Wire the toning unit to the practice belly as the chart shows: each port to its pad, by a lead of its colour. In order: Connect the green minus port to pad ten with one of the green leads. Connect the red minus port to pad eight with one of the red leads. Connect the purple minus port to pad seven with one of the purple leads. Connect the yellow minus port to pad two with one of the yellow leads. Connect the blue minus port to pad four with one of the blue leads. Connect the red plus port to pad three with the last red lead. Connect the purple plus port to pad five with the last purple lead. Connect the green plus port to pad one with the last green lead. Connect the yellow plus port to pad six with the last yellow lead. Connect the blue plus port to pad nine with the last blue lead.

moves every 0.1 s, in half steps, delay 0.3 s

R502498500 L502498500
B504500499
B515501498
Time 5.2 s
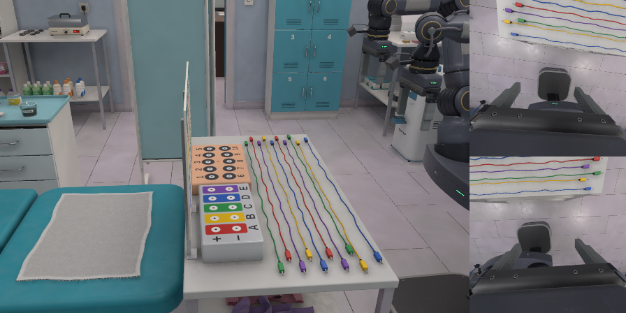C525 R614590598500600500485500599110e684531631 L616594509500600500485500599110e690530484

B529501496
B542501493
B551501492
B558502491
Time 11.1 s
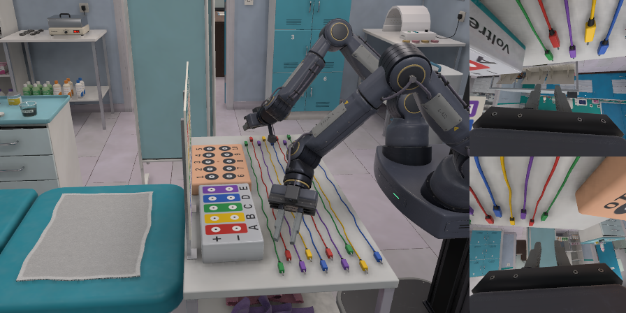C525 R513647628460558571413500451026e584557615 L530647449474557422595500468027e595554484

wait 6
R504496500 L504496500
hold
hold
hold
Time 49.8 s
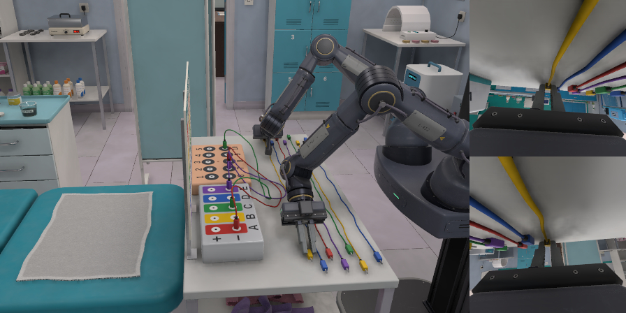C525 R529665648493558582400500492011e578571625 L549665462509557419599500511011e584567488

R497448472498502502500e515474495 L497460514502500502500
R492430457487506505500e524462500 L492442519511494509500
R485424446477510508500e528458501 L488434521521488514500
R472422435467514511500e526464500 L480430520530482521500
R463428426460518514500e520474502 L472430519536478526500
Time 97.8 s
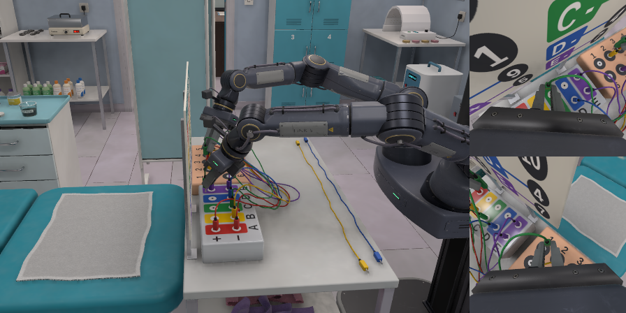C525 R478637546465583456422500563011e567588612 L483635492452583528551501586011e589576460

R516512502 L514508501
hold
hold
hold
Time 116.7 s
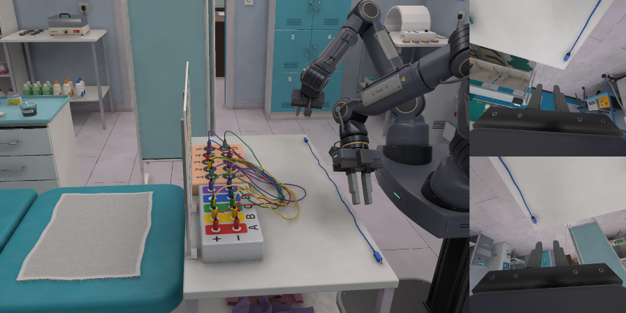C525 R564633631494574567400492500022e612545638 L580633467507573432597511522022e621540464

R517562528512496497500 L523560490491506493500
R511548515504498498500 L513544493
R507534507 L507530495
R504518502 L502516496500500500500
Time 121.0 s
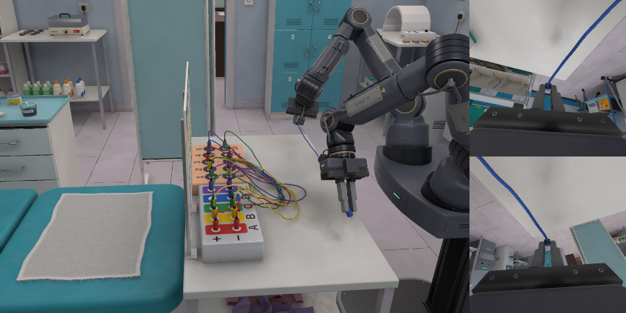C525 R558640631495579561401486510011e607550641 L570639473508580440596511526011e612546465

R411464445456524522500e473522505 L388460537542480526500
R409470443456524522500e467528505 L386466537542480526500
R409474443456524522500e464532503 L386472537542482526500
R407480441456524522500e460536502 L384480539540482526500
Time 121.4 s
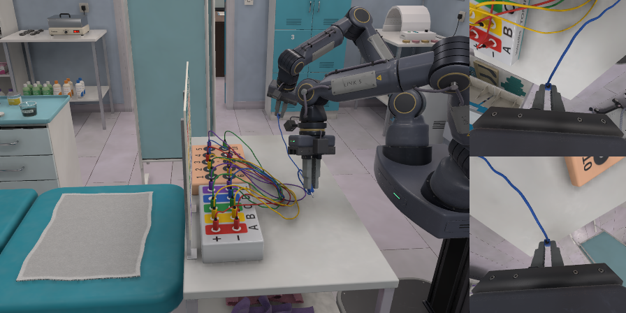C525 R538630619490594534409478535011e606551641 L546627481499595468588516544011e611547463

R405486439456526522500e458540500 L382486541542480526500
R407498439456526522500e456546498 L381496543542480526500
R409510439458524522500e458550500 L384506541542480526500
R413528441458524522500 L387522543542480524500
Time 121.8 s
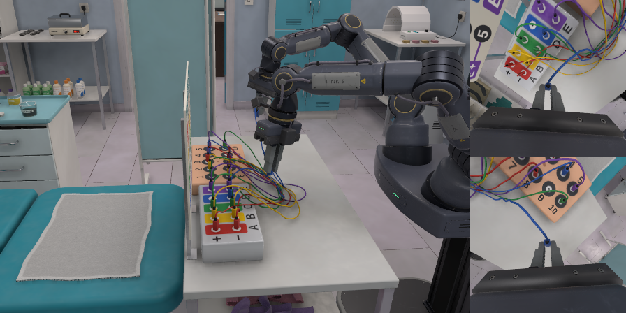C525 R518624607479598504421480557011e599558642 L521621490483599497577515561011e603555462

R421548446458524522500 L392542540540480524500
R444572458466518517500 L416572534530484519500
R472586473481510510500 L447588525519490512500
R503580486491504505500 L486586519
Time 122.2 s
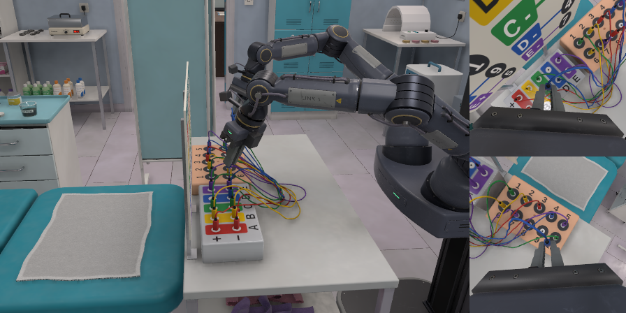C525 R498626594462590479436491576011e589568642 L495621499465591523565506576011e591568464

R522560496 L517568512e502524480
R530538501 L529544507500500502500
R526520500500500500500 L526524502
R516510500 L518514500
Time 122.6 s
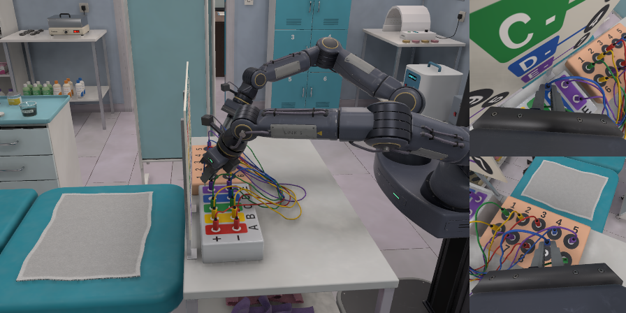C525 R489642587453582468443500582011e585577644 L482637504454582533558500581011e585580464

hold
hold
hold
hold
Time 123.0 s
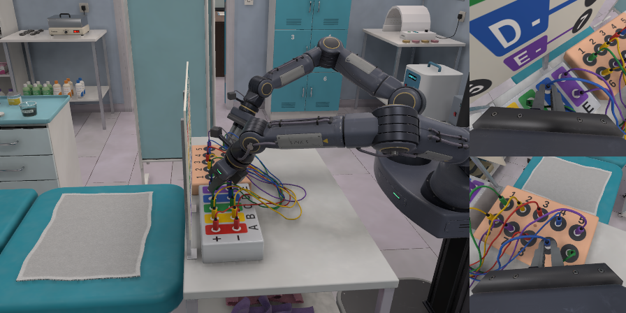C525 R494648587452582467443500583011e587577646 L486644505453582533558500581011e587580460

L502498500
R502500500e496510502 L502500500
R502502500e496512502 L502504502
R502506500 L504508502
R502510500 L504510500
R502512500 L504510498
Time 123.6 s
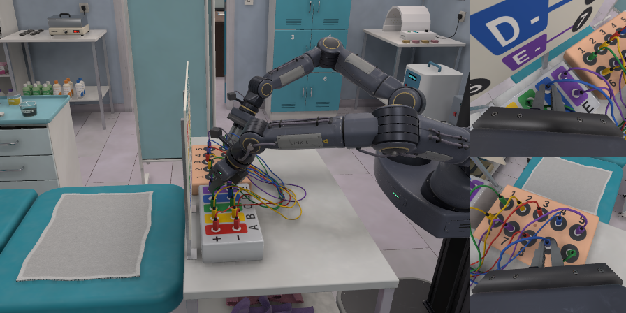C525 R494648587453582467443500582011e586578646 L486644505454582533558500581011e587580460

R504510500 L504512498
R504508500 L504512498
R502508500
hold
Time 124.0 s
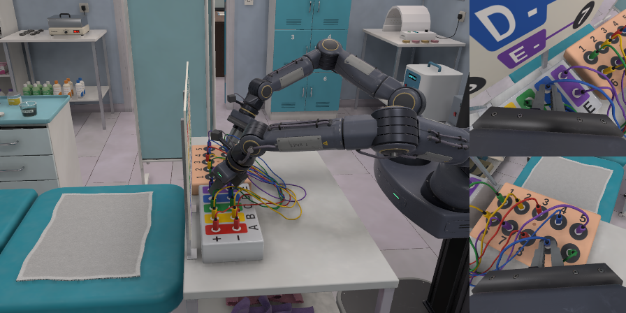C525 R494650587453582467443500582011e586579646 L486646506453582533558500581011e586581460

hold
L504506500
hold
R502508500 L504514500
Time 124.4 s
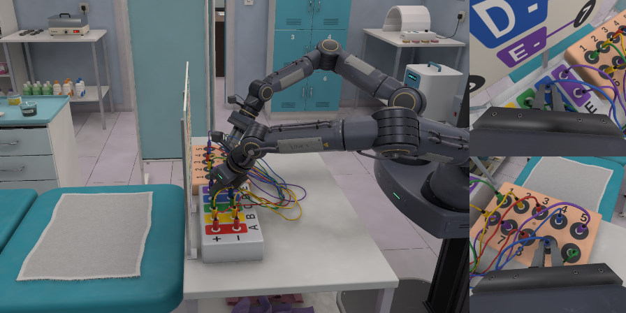C525 R494651587452581467443500582011e586580646 L486647505453581533558501581011e586582460

R502518500 L504524500
R502524500 L504528500
R504530500 L504532500
R504530500 L504530500
hold
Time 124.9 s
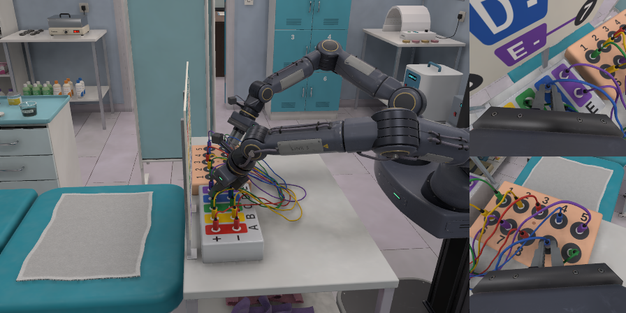C525 R494652587451581467443500582011e586580646 L486648505452581533558501581011e586582460

hold
hold
R502510500 L504510500
R502500500 L502500500
R500496500 L502496500
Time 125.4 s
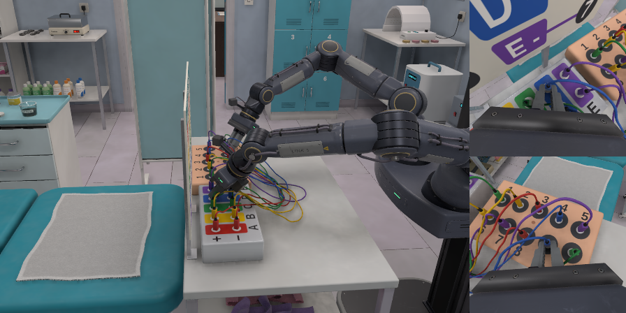C525 R494653587451580467444500583011e585581646 L486650505452581534558501581011e586583459

R500494500 L502494500
hold
hold
R502494500500502502511 L502494500500500500511
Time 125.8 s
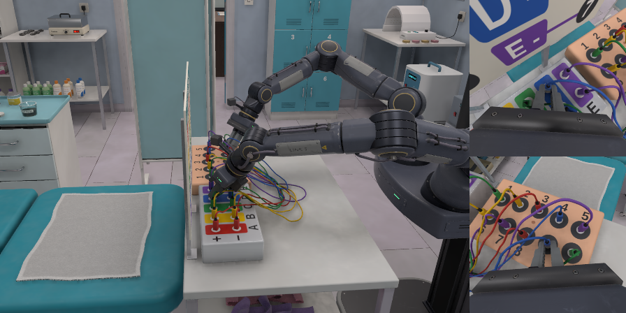C525 R494653587453582467443500582011e585580646 L486649505454582533558500581011e586583460

hold
hold
R502496500
hold
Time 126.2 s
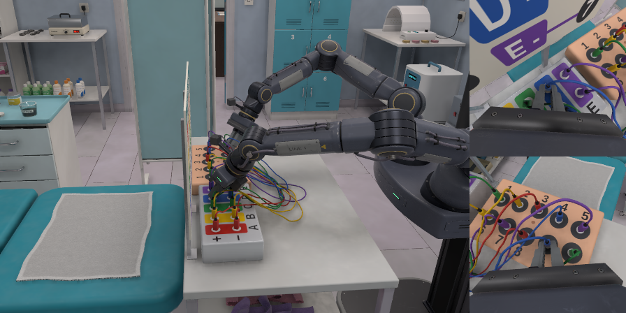C525 R494653587453582468444500583011e585580646 L486649505454583533558500581011e586583460

hold
R508490503 L509492495
R521470510 L519472488
R536448520 L534448479
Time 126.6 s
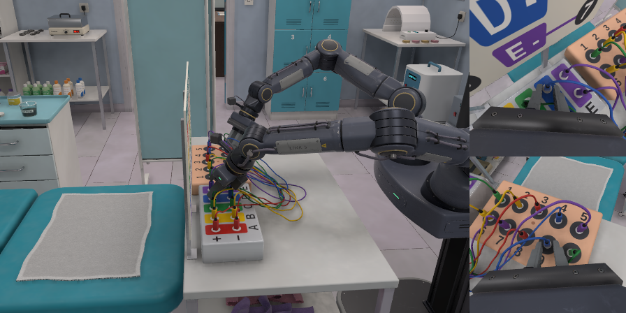C525 R494652588452582468444500583022e586579646 L486649506454582533558500581022e586582460

R547432529e547462529 L547432472
R555426533 L555426469
R559428534 L561428470
R563430532 L563432470
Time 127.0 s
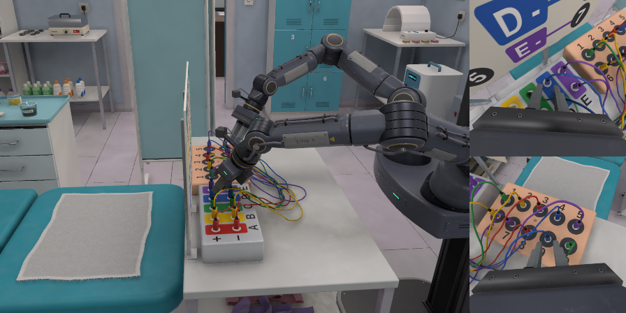C525 R499645591452582468444500583022e590575648 L491641502454582533558500581022e590577457

R563434532 L563434472e561458470
R567434535 L567434470
R569438535 L571436471
R565446530500498500540e573470509 L567444474500500500540
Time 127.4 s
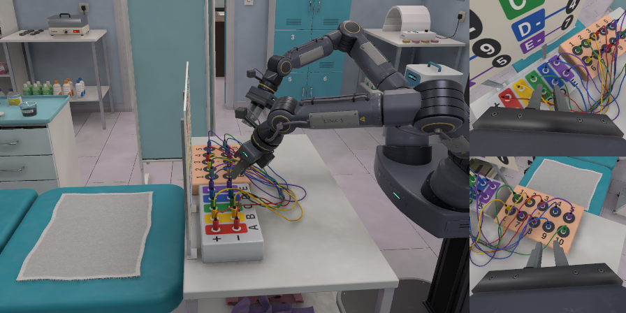C525 R512629598452582468444500583022e605564654 L504626496453582533558500581022e602564451

R556456525500498500540 L558456479500500500540
R544466522500500500540 L546466484500502498540
R529476515500500498540 L531478491500502498540
R517486508498500498540 L519486494502500500539
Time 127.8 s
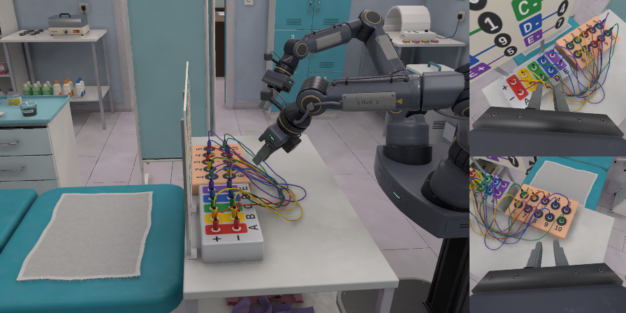C525 R526617605452582468444499583022e622555656 L518613490453582533558501582022e617555446

R508492503498500500531
L504498500500500500500
hold
hold
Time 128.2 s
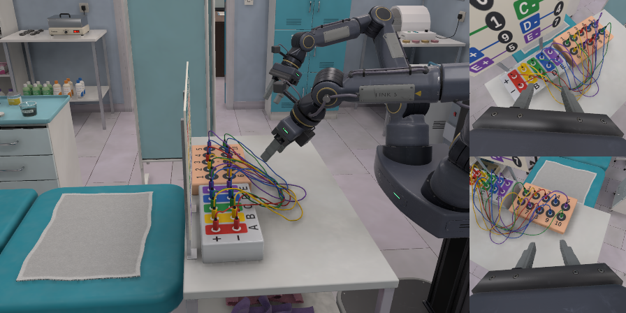C525 R531613608452582467444500583056e631551656 L524609488454582533558500581064e625550445

hold
R504500500
hold
R502498500
hold
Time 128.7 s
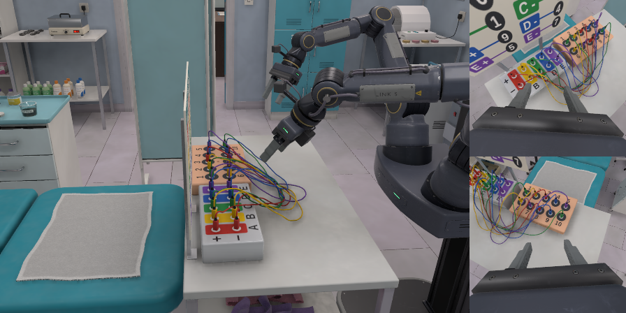C525 R531613608452582467444500583065e631551656 L524609488454582533558500581067e625550445

hold
hold
hold
hold
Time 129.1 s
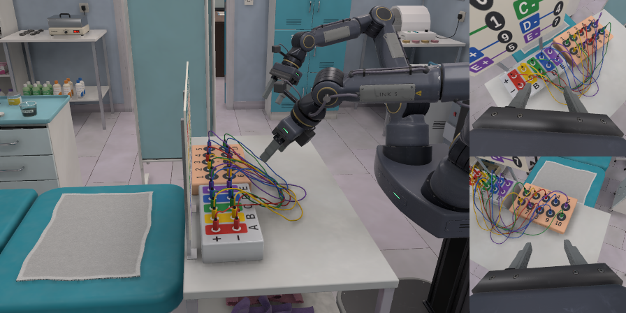C525 R531613608452582467444500583065e631551656 L524609488454582533558500581067e625550445

hold
hold
hold
hold
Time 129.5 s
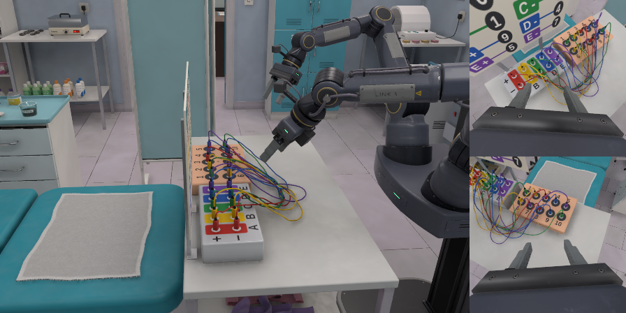C525 R531613608452582467444500583065e631551656 L524609488454582533558500581067e625550445

done
